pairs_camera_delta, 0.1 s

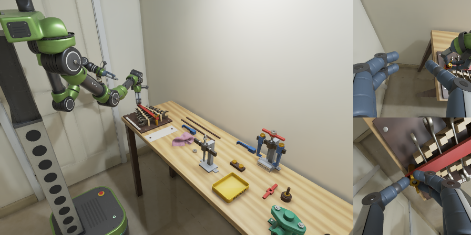R -293 -121 1696, 2 90 43, 19 41 -89, 9, tips 0 -13 145, 12 10 145, -12 17 146. L -478 -306 1688, 67 25 70, 59 39 -70, 45, tips 0 32 145, 12 -31 146, -12 -30 146. Base. Camera 1679, -2 -87 -50

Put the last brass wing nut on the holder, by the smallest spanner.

R: position x=-1 y=+1 z=+0 rotation rx=+0.0 ry=+0.0 rz=+0.1 grip=+32 thumb thumb_x=+0 thumb_y=-18 thumb_z=+0 index index_x=+0 index_y=+23 index_z=+0 middle middle_x=+0 middle_y=+19 middle_z=+0 | L: position x=+0 y=+0 z=+0 rotation rx=+0.0 ry=+0.0 rz=+0.1 thumb thumb_x=+0 thumb_y=+0 thumb_z=+0 index index_x=+0 index_y=-1 index_z=+0 middle middle_x=+0 middle_y=+0 middle_z=+0 | base forward=+0 left=+0 turn_left=+0.0
